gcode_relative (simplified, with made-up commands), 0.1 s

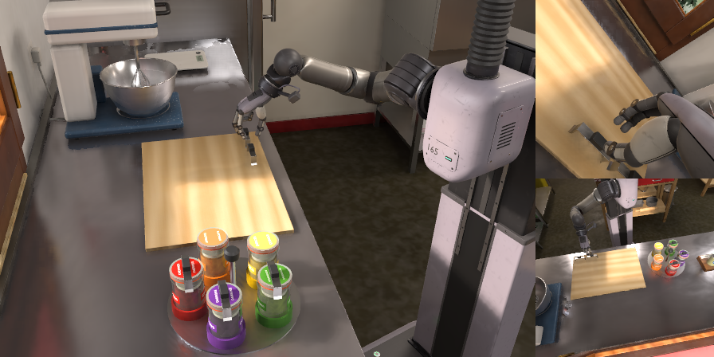R 329 -439 955, 0 0 -100, 94 -34 0, 22, tips 13 22 105, 20 57 105, 5 57 105, -8 34 55. Base. Camera 964 690 1658, -44 -72 -55, -85 52 0

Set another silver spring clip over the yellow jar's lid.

G91 G1 X0.3 Y0.1 Z-9.0 A0.0 B0.0 C0.0 S22.7
